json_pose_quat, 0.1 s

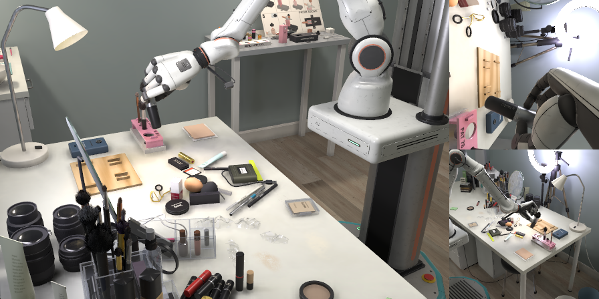R 616 -340 915, 48 -58 -66, 84 51 16, 14, tips 24 42 155, 25 91 156, 9 64 88, -15 61 79, -31 60 72. Base. Camera 1092 983 1423, -44 -78 -44, -87 49 0
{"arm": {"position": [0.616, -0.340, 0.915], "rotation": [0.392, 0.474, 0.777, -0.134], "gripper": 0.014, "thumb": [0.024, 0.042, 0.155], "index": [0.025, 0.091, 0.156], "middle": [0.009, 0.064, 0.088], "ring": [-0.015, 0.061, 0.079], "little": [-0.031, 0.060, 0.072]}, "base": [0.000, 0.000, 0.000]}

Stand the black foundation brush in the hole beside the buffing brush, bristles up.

{"arm": {"position": [0.618, -0.363, 0.911], "rotation": [0.462, 0.423, 0.753, -0.203], "gripper": 0.000, "thumb": [0.024, 0.046, 0.153], "index": [0.025, 0.087, 0.154]}}
